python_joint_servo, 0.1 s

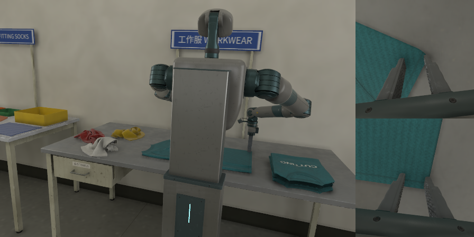R joints 69 33 -90 84 -107 76 -38, 647 -206 824, 0 0 -100, 100 2 0, 40. L joints 75 23 -98 42 91 -70 -69, 776 300 824, 0 0 -100, 100 2 0, 39. Torso joints 795. Base. Camera -1032 -194 1375, 93 29 -22, 30 -95 5
right.servo_j([1.201, 0.579, -1.579, 1.468, -1.870, 1.332, -0.661])
right.gripper.move(0.040)
left.servo_j([1.305, 0.400, -1.709, 0.731, 1.581, -1.226, -1.208])
left.gripper.move(0.039)
torso.move(0.795)
base.move(0.000, 0.000, 0.000)

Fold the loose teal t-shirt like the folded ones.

right.servo_j([1.201, 0.579, -1.579, 1.465, -1.869, 1.331, -0.664])
left.servo_j([1.303, 0.396, -1.707, 0.720, 1.582, -1.226, -1.215])
